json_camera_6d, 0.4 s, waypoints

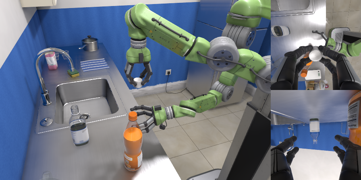R -5 143 885, -97 22 7, 6 53 -85, 104, tips 18 -60 146, 18 60 146, -18 60 146, -18 -60 147. L 11 -39 789, 0 84 54, 97 -12 20, 13, tips 18 13 146, 18 -16 146, -18 -17 146, -18 16 146. Camera 1634, 0 -84 -54
{"right": {"position": [-0.005, 0.143, 0.885], "rotation": [0.221, 0.819, 0.529, 0.061, 0.530, -0.846], "gripper": 0.104, "thumb": [0.018, -0.060, 0.146], "index": [0.018, 0.060, 0.146], "middle": [-0.018, 0.060, 0.146], "ring": [-0.018, -0.060, 0.147]}, "left": {"position": [0.011, -0.039, 0.789], "rotation": [-0.234, -0.522, 0.821, 0.972, -0.125, 0.198], "gripper": 0.013, "thumb": [0.018, 0.013, 0.146], "index": [0.018, -0.016, 0.146], "middle": [-0.018, -0.017, 0.146], "ring": [-0.018, 0.016, 0.146]}}

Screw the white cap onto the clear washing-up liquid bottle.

{"right": {"position": [-0.167, 0.158, 0.890], "rotation": [0.221, 0.820, 0.527, 0.029, 0.535, -0.845], "gripper": 0.105, "thumb": [0.018, -0.060, 0.146], "index": [0.018, 0.061, 0.146], "middle": [-0.018, 0.060, 0.146], "ring": [-0.018, -0.061, 0.146]}, "left": {"position": [0.011, -0.039, 0.789], "rotation": [-0.233, -0.522, 0.821, 0.972, -0.125, 0.197], "gripper": 0.000, "thumb": [0.018, 0.006, 0.143], "index": [0.019, -0.007, 0.143], "middle": [-0.017, -0.008, 0.143], "ring": [-0.017, 0.006, 0.143]}}
